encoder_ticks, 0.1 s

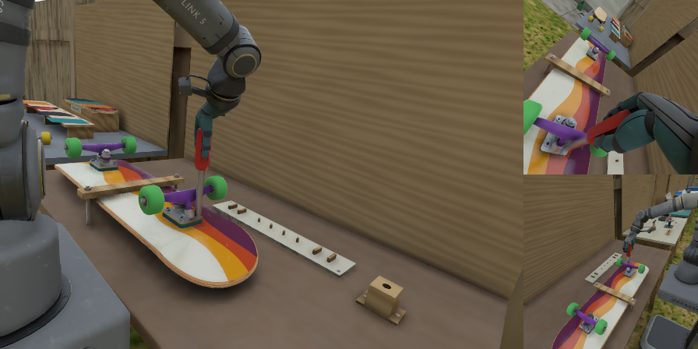R joints -77 -9 -73 116 31 54 -81, 409 101 235, 0 0 -100, 38 93 0, 23, tips 13 24 106, 18 60 107, 3 60 108. Torso joints 585. Base. Camera 33 -398 377, 72 64 -28, 68 -72 14
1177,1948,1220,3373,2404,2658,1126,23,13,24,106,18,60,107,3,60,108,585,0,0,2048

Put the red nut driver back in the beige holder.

1177,1949,1219,3374,2404,2658,1125,8,12,35,104,18,53,106,3,54,106,585,0,0,2048
